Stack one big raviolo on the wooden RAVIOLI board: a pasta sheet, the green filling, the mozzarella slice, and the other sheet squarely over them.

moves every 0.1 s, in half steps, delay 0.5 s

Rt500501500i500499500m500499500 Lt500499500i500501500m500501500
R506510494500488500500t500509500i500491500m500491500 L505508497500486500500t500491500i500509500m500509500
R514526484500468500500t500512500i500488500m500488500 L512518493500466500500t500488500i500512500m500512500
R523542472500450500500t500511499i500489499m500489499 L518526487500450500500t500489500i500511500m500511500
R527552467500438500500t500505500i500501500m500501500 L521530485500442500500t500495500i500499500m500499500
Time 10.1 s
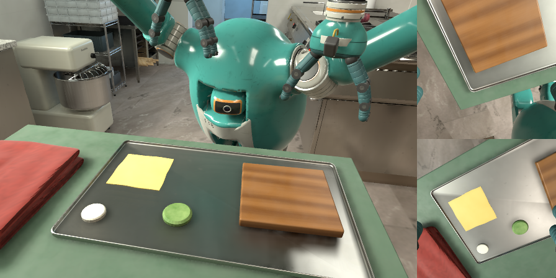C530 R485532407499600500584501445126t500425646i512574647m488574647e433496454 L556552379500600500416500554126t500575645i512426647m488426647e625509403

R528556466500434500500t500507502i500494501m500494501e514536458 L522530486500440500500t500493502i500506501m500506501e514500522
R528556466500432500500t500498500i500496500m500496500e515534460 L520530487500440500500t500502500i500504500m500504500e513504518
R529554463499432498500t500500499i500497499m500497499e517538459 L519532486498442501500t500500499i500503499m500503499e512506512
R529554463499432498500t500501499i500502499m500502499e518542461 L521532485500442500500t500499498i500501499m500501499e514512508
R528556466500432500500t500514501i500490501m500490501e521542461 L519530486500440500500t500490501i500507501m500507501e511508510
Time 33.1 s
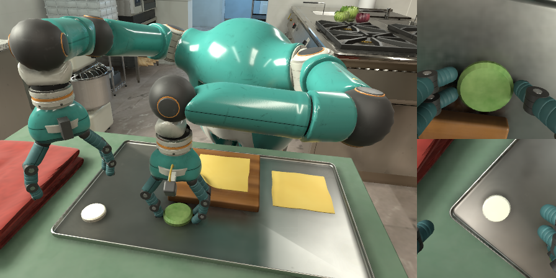C530 R440582357500600500579500561105t500438646i512560647m488560647e432535431 L487602355501600500400501506056t500536646i512463647m488463647e561549356

Rt500509497i500495494m500496494 L502472503t500494499m500506499
Rt500509494 L510450513t500496500i500503500m500505500
Rt500508492i500499499m500500499 L520436525t500497500m500504500e514460503
Rt500502502i500498498m500498499 L533434543t500497500i500502500m500503500
Rt500498502i500500499m500500499 L544442560t500497500
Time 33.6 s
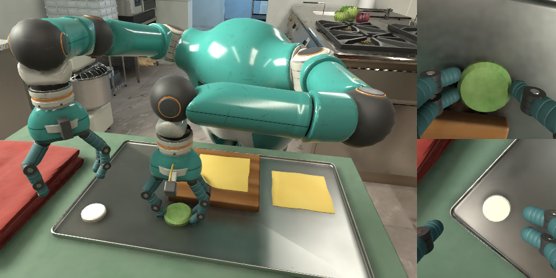C530 R440581357500600500579500561075t500448645i512541643m488540643e432535431 L487602355501600500400501506048t500532645i512467646m488466647e562549356

Rt500502496i500501500m500501500 L554470573t500498500i500501500
Rt500504497i500499500m500498500 L560494578m500502500
Rt500502497i500501500m500501500 L561508580
Rt500500497 L559510577501500497500
Rt500500497 L548510562
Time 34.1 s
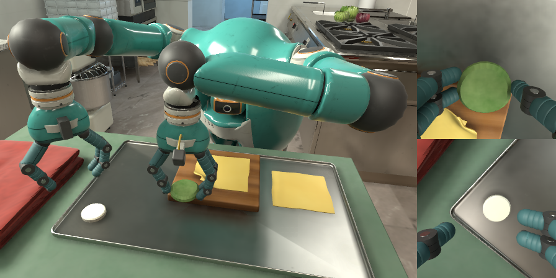C530 R440581357500600500579500561059t500461640i512536638m488537637e432534431 L491588360500600500400500506049t500533645i512467647m488466647e565541357

L533506543i500501499
L515504521
Rm500499500 Lt500498499
L500500500i500501500
Lt500497499m500503499
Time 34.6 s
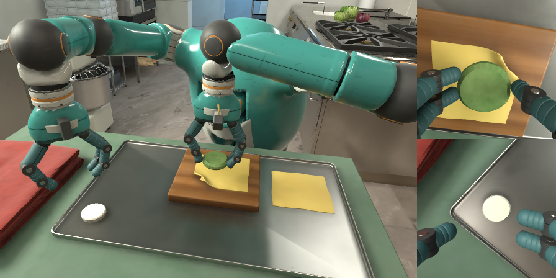C530 R440582357500600500579500561057t500462637i512536637m488536637e432535431 L506585381500600499400500506050t500534646i512467647m488465647e576538358

L500502500t500494499i500503500m500505499
L500516500i500504499e503500501
L500532500t500494499m500505499
L500536500
L498532501t500496500i500502500m500504500
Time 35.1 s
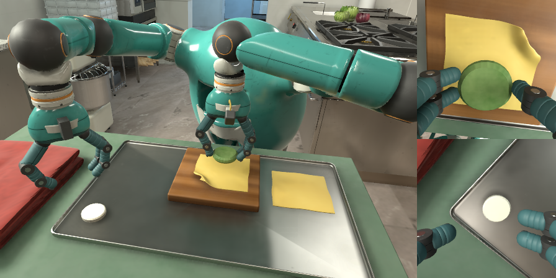C530 R440582357500600500579500561057t500463635i512537637m488537637e432535431 L511586387501600500400501506051t500534645i512467646m488465647e579538358

L498528501t500497500i500501500m500503500
L500520500
L500512500t500498499i500501500m500502499
L500504500
Lt500498500
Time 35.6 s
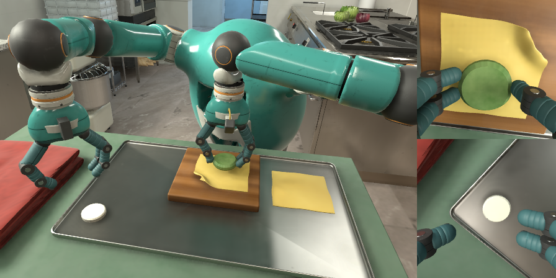C530 R440581357500600500579500561057t500462635i512537637m488536637e432535431 L511591387501600500400501506049t500533645i512468646m488466647e579540358

Lt500495500i500503500m500504500
Lt500493499i500504499m500506499
L500498500t500497500i500501500m500503500
Lt500505500i500495500m500497500
L500498500t500509500i500491500m500493500
Lt500509500m500493500
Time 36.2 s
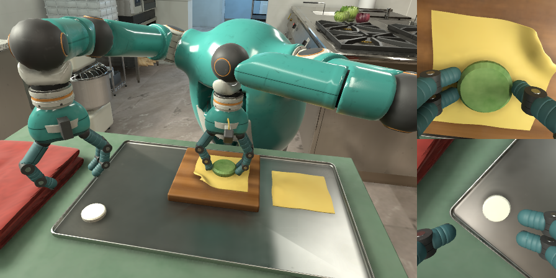C530 R440581357500600500579500561057t500462635i512537637m488536637e432535431 L511596387501600500400501506051t500534645i512467646m488465646e579542357

L500498500
L500494500500498500500
L502482499500484500500
L502472499500470500500
L503468498500464500500
L507468496500464500500
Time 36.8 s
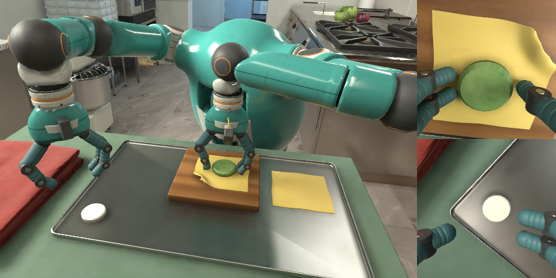C530 R440582357500600500579500561057t500462635i512537637m488536637e432535431 L511596387501600500400501506063t500541646i512460646m488460647e579542357

L513472494500462500500
R502502499 L519474493500458500500
R504510500 L535478488502446499500
R507522500 L550482479502434499500e566478520
R510534501 L563488473500426500500
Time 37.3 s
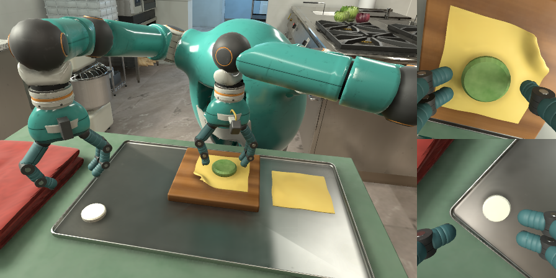C530 R440581357500600500579500561057t500462635i512537637m488536637e432535431 L511590387501600500401501488068t500543646i512458646m488458647e580539358

R514542501 L569492472500426500500
R514550501 L572498472502426499500
R514548501e496516498 L571496470500426500500
R512540500 L569496472500426500500
R507530500 L571496470500426500500
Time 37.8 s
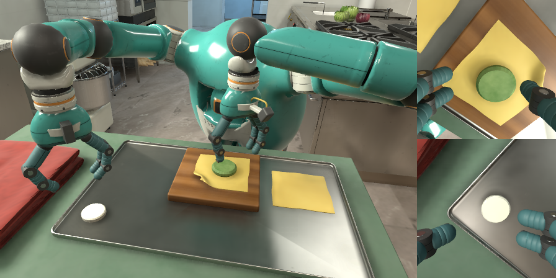C530 R440584357500600500580500561057t500462635i512537637m488536637e431536431 L519584383501600500417501445068t500543646i512458646m488458647e589534361

R503526501 L571498470502428499500
R502520499 L571496470502428499500
R502516499 L569496472500428500500
R501516502 L568496473500428500500
R500518500 L560496475500438500500
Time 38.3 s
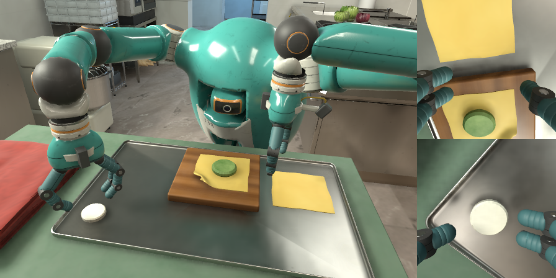C530 R444595357500600500579500561057t500462635i512537637m488536637e430541430 L538582376500600501472500404068t500543646i512458646m488458647e613531373

R500516500 L548498480500452500500e526502538
R500510500 L528500488499472498500
hold
Rm500501500
hold
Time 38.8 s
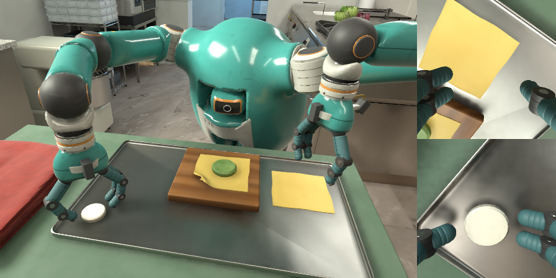C530 R445601357500600500579500561057t500462635i512537637m488536637e429544430 L557581368499600501539501408068t500543646i512458646m488458647e629529390

Rt500500501
hold
Rt500505495i500495494m500495494 Lt500492500i500508500m500508500
R500510500 Lt500488500i500512500m500512500
R500512500i500495495m500495495 Lt500488500i500512500m500512500
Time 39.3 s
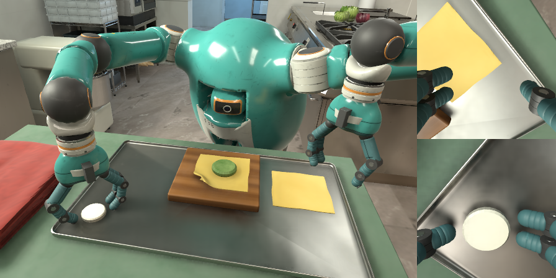C530 R445602357500600500580500561057t500462635i512537636m488536637e429545430 L564581365500600500559500420068t500543646i512458646m488458647e633529395

R500508500t500502498i500496498m500496498 L500498500t500497499i500503500m500503500
R500508500i500497500m500497500 Lt500497500i500502500m500503500
R500508500t500502500 Lt500497500i500502500m500502500
R500508500t500502501 Lt500492499i500505499m500506499
Rt500500501i500499500m500499500 Lt500498500i500502500m500502500
Rt500502500i500497500m500496500 Lt500501500
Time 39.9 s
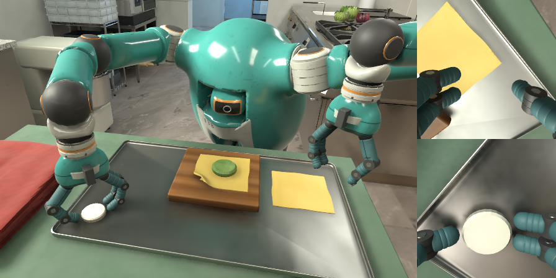C530 R444604357500600500580500561047t500467630i512532631m488531631e429546430 L564581365500600500559500419048t500533646i512468646m488468647e633529395

Rt500503500i500496500
R499502498t500503499i500496500m500496500
R499494498
R503482501t500502500
R509470504
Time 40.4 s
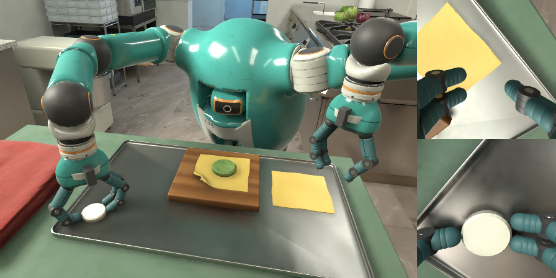C530 R445604358500600500579500561043t500469629i512529630m488528630e429546430 L564581365500600500559500419038t500527645i512472646m488472646e633529395

R521454511t500501500
R534434517e500458507
R546422521e504448507
R556422527
R567434532m500498500
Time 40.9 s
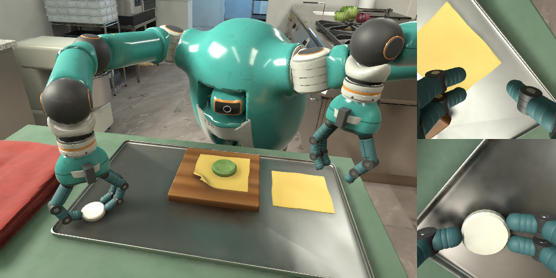C530 R445602358500600500580500561039t500470629i512525630m488526631e429545430 L564581365500600500559500419040t500529645i512472646m488472647e633529395

R577452537
R588468540502500499500
R592486542i500500501e518478496
R592494542
R593498544i500499500
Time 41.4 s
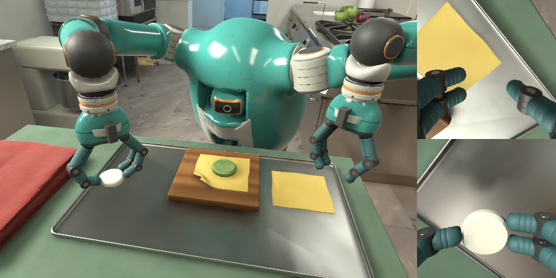C530 R457584363500600499579501561039t500470629i512525630m488526631e429535432 L564581365500600500559500419040t500529645i512472646m488472647e633529395

R593500544
R594502543
R592500542e543484485
R592500542
R578500539
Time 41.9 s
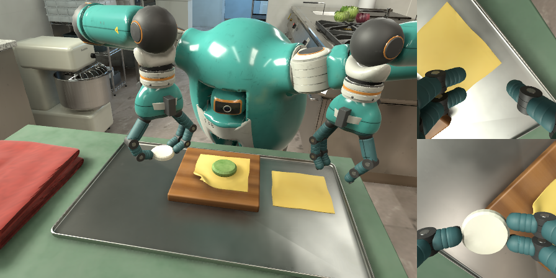C530 R480578374500600500580501561039t500470629i512526631m488526631e433528432 L564581365500600500559500419040t500529645i512472646m488472647e633529395

R558500530
R534500517
R515500505502500499500
hold
hold
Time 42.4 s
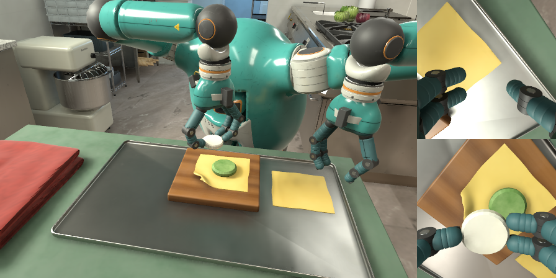C530 R505578386499600500579501561039t500470629i512525631m488526631e443525428 L564581365500600500559500419040t500529645i512472646m488472647e633529395

hold
R497526502
R494552501
R494562501e488526496
R496558500
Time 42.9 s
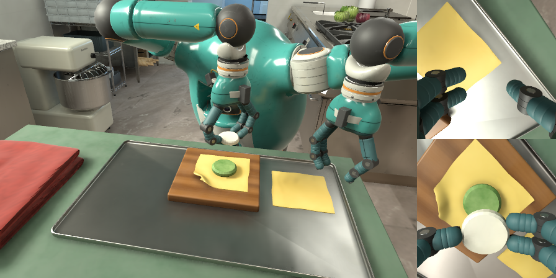C530 R511578389500600500580500561039t500470629i512525631m488526631e448525427 L564581365500600500559500419040t500529645i512472646m488472647e633529395

R496546500
R498532501
R500514500
hold
hold
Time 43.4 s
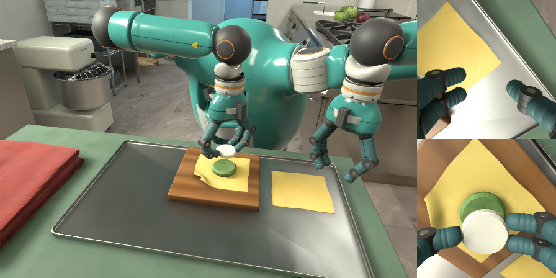C530 R510588389500600500580500561039t500470629i512525631m488526631e446529426 L564581365500600500559500419040t500529645i512472646m488472647e633529395

R500502500
Rt500500501i500501500m500501500
R500500500t500498501i500505501m500504501
R500492500t500497501i500507501m500507501
R500472500t500497501i500506501
R498450501 L500502500
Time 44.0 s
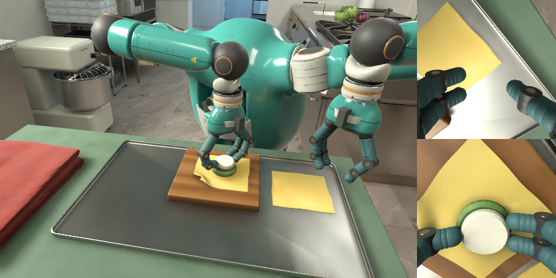C530 R510594389500600500580500561039t500470629i512525631m488526631e445533425 L564581365500600500559500419040t500529645i512472646m488472647e633529395

R492426502t500499500e498460513 L500510500
R482410504e493452519 L501520497
R466406509i500501500e479450527 L501530497
R450418514 L501538497500502500500
R428446523 L501546497
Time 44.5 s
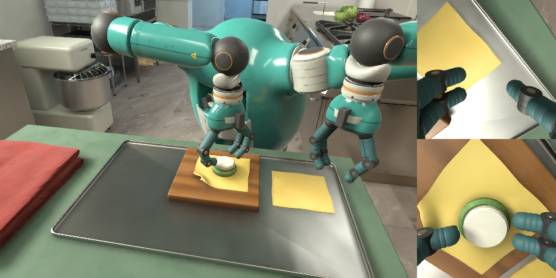C530 R510590389500600500580500561048t500467631i512531632m488532632e445532425 L564581365500600500559500419040t500529645i512472646m488472647e633529395

R411474527 L501548494
R401492530e419502547 L500544496500502500500
R399498531e419504555 L501536497
R399500531e422508560 L501526497
R401502530e429512560 L500520500
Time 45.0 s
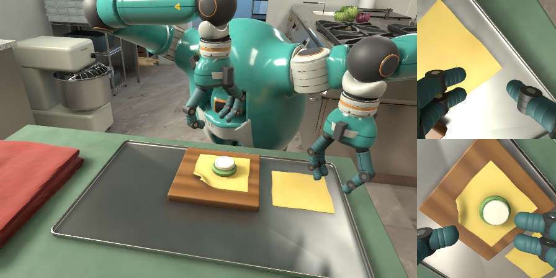C530 R501568392500600500580500561050t500466631i512533632m488533632e441521431 L564588365500600500558500419040t500529645i512472646m488472647e633529395

R401500530e434512564 L500516500
R406500527e441512564 L500516500
R425500523 L500516500
R449498517 L500514500
R475500508
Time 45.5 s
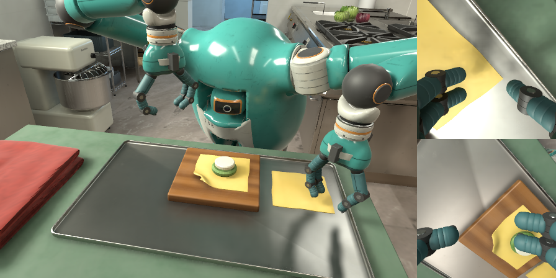C530 R475567400500600500580500561050t500466631i512533632m488533632e420521445 L564598364500600501558500418040t500529645i512472646m488472647e632529394

L501508497
Li500499501m500499500
hold
Li500499501m500498501
hold
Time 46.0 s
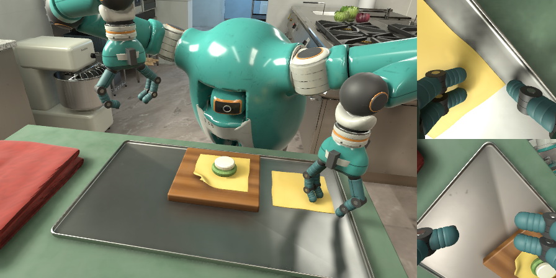C530 R455566407500600500580500561050t500466631i512533632m488533632e406524459 L564601364500600500557501418039t500529645i512472646m488473646e632529394

R501500497 L502508499500500500500t500501500
R500500496
Lt500502501
R501500497 Li500499502
hold
Lm500498501
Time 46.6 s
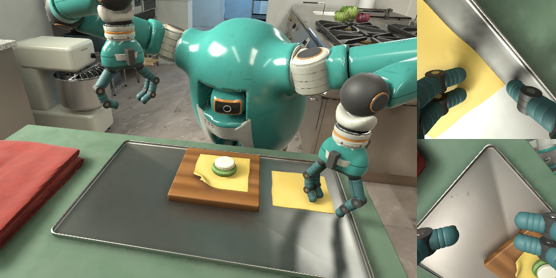C530 R455567407500600501580500561050t500466631i512533632m488533632e406524459 L564601364499600501557501418040t500529645i512472646m488472646e632529394

L500508500t500492500i500508500m500508500
L498508501t500488500i500512500m500512500
Lt500487500i500513500m500513500
L500508500t500493498i500505499m500505499
Lt500481492i500515495m500515495
Lt500472485i500523490m500523490
L500506500
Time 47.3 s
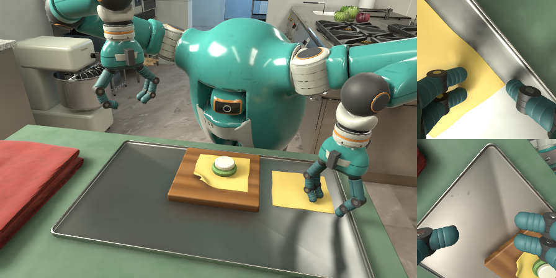C530 R455567406500600501580500561050t500466631i512533632m488533632e406524459 L564601364499600501557501418035t500526646i512474647m488475647e632529394

Lt500487494i500513495m500513495
Lt500492497i500509497m500509497
R500500500 L499502503t500495498i500506498m500507498
Lt500497500i500504499m500505499
Lt500500501i500501500m500502500
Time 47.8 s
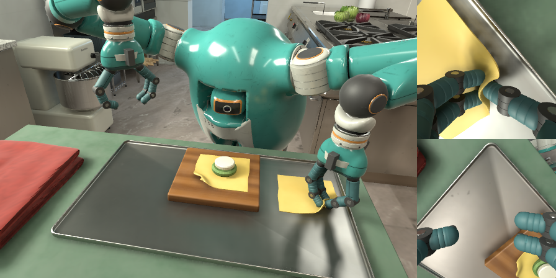C530 R455567406500600501580500561050t500466631i512533632m488533632e406524459 L564602364499600501557501418000t500504640i512491643m488491643e632529393

Lt500502502i500500501m500500501
Lt500503502i500499501m500499501
Lt500503502i500498501m500498501
Lt500503502i500498502
Lt500500501i500499501m500499501
L500502500t500496499i500501500m500502500
L500502500i500502500
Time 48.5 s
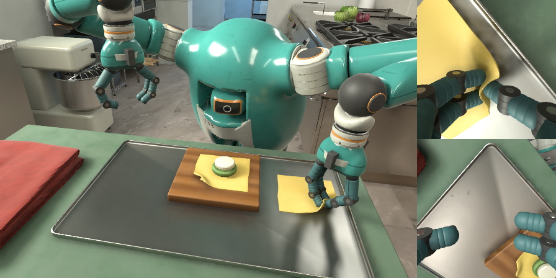C530 R455566406500600501580500561050t500466631i512533632m488533632e406524459 L564602364499600500557501418000t500506642i512492644m488492644e632529393

L500500500t500495499
L499492503500504500500t500496498m500503499
L497470507500516500500t500495498i500503499
L495446510500530500500m500504499
L491424512500540500500
L489412516499548498500
L487408517499550498500i500504499
L487410517500552500500
L485416521500552500500
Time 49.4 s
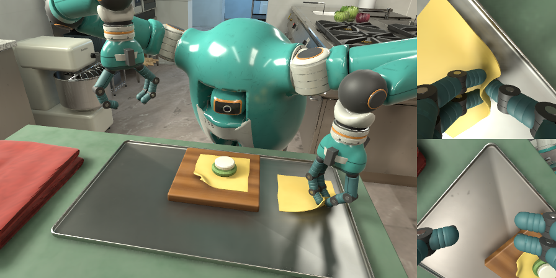C530 R455567406500600501580500561050t500466631i512533632m488533632e406524459 L563599365499600501553501415000t500507644i512492645m488492645e632529394

L479426527500550500500t500495498
L472440534502550499500m500504499
L464454541502550499500
L455466549500550500500
L447478556500550500500e446488454
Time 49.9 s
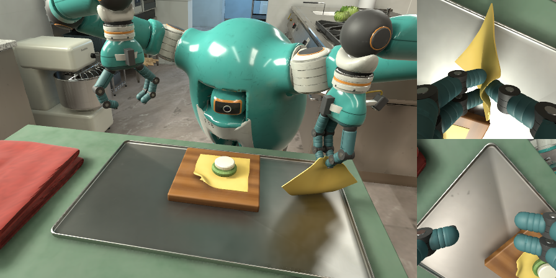C530 R455567406500600501580500561050t500466631i512533632m488533632e406524459 L560576369500600500513501401000t500507644i512492645m488492645e631528392

L442490562500550500500
L438498567500550500500
L437502569502550499500
L439500565502546499500
L450500552500538500500
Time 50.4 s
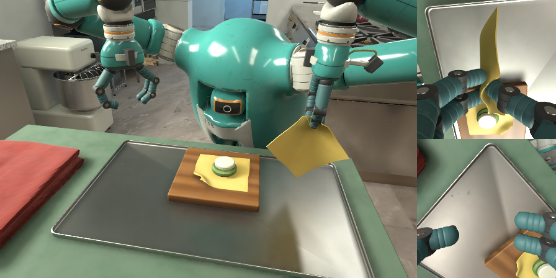C530 R455567406500600501580500561050t500466631i512533632m488533632e406524459 L551560379500600501466501406000t500507644i512492645m488493646e622528382

L466500537501526502500
L484500519501514502500
hold
hold
hold
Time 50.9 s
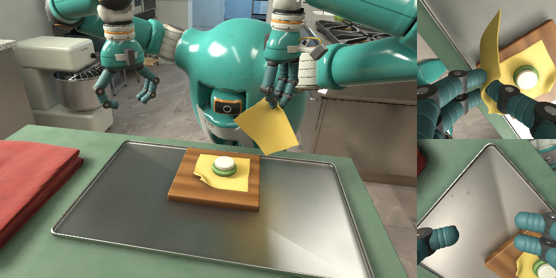C530 R455567406500600501580500561050t500466631i512533632m488533632e406524459 L535559397501600500427501431000t500507644i512492645m488493646e600523369

hold
hold
hold
hold
hold
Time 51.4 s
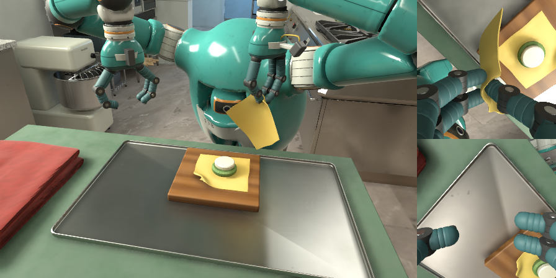C530 R455567406500600501580500561050t500466631i512533632m488533632e406524459 L530559402501600500419501441000t500507644i512492645m488493646e592522366

L487518490e496502498
L470534478
L459544471
L451544467
L448544461
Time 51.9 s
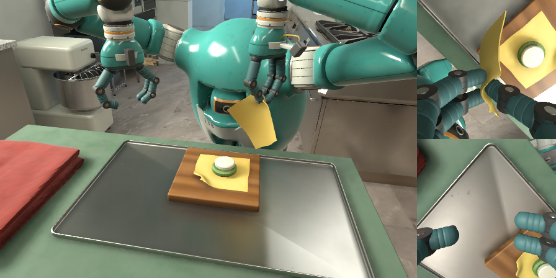C530 R455567406500600501580500561050t500466631i512533632m488533632e406524459 L530559402501600500419501441000t500507644i512492645m488493646e592522366

L445542461
L445542461
L446542462
L451542467
L458542470
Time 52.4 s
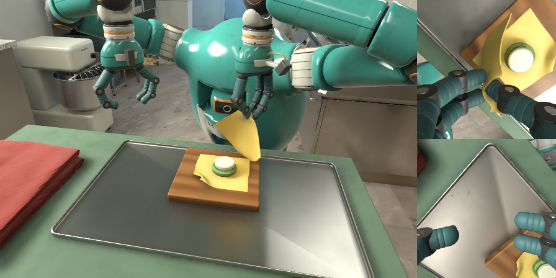C530 R455567406500600501580500561050t500466631i512533632m488533632e406524459 L522567396501600500419501441000t500507644i512492645m488493646e587526363

L468536478501500502500
L476530484e486512497
L482528485e487508498
L484526489
L491518494
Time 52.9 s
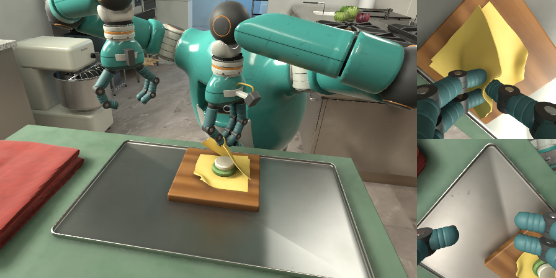C530 R455567406500600501580500561050t500466631i512533632m488533632e406524459 L508579385501600500419501441000t500507644i512492645m488493646e576534359

L496504498498500501500
hold
hold
hold
L499500498
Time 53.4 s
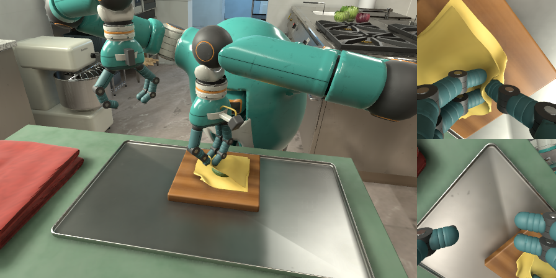C530 R455567406500600501580500561050t500466631i512533632m488533632e406524459 L502588381501600501419501441000t500507644i512492645m488493646e572538357

L498500497t500498499i500502499m500501499
L495500496t500507500i500494500m500493500
L495498496t500515502i500487501m500486501
L495496496t500516502i500486501m500486501
L495490496
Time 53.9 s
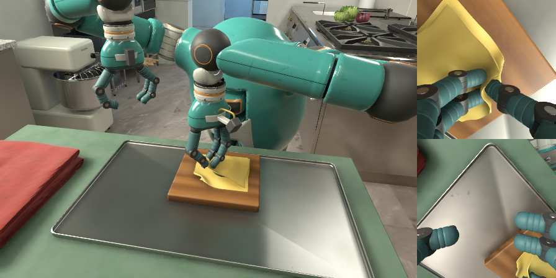C530 R455567406500600501580500561050t500466631i512533632m488533632e406524459 L501589380501600500419501441000t500507644i512492645m488493646e572538357

L496474498
L502456499
L527444502
L556442503
L579458510
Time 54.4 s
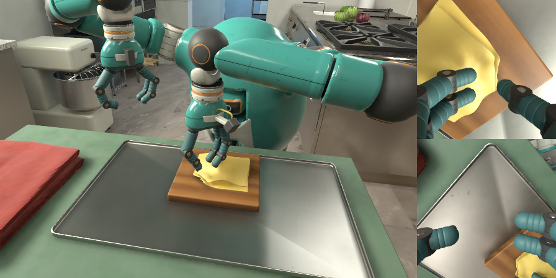C530 R455567406500600501580500561050t500466631i512533632m488533632e406524459 L500588379501600500419501441024t500521645i512480646m488480646e571538357

L593478513
L598488515
L598490515
L598488515
L596488514
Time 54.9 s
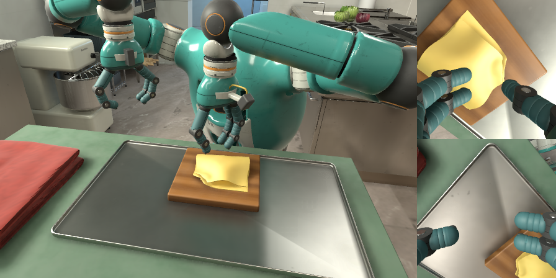C530 R455567406500600501580500561050t500466631i512533632m488533632e406524459 L507576380500600500419500441030t500524646i512477646m488477647e576533359

L597488516499500498500
L597488516
L594488515
L590490513e590498600
L570492511500500500500e565506582
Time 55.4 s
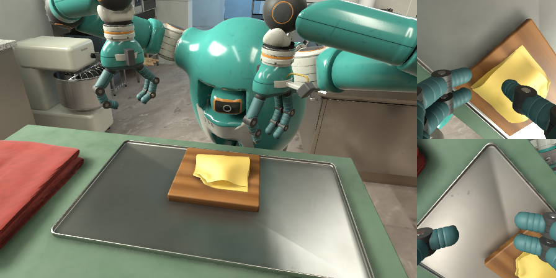C530 R455567406500600501580500561050t500466631i512533632m488533632e406524459 L534572384500600500419500441030t500524646i512477646m488477647e603530367

L549494507e541508559
L524496501
hold
hold
hold
